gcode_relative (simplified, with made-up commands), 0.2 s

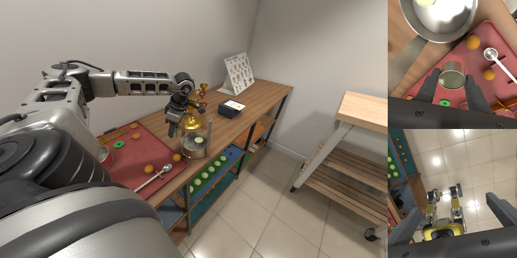R 369 -163 1253, 0 0 -100, 0 -100 0, 110. L 366 447 943, -13 23 -96, -86 -51 0, 42. Base. Head 45 38. Camera 101 61 1310, 56 56 -62, 71 -71 0

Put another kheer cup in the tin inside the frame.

T2 G91 G1 X31.7 Y-28.7 Z-1.4 A-0.1 B0.0 C0.9 S39.9
